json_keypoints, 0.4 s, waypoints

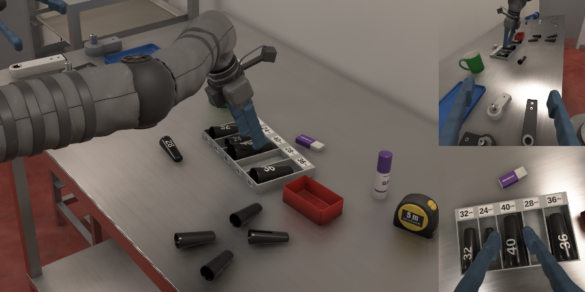R 746 -15 905, 39 -2 -92, -5 -100 0, 39. L 479 427 1036, 45 -81 -37, -89 -36 -29, 124. Camera 38 -1047 1668, 44 72 -53, 85 -52 1
{"right": {"points": [698.7, -12.6, 1015.7, 747.2, 14.3, 905.3, 744.4, -44.4, 905.4]}, "left": {"points": [424.6, 524.3, 1080.6, 415.2, 401.3, 1014.7, 542.7, 453.1, 1056.9]}}

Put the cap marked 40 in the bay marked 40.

{"right": {"points": [665.7, -28.0, 1085.6, 715.5, 19.0, 975.3, 710.8, -79.6, 975.4]}, "left": {"points": [424.6, 524.4, 1080.8, 415.2, 401.3, 1014.9, 542.7, 453.2, 1057.1]}}
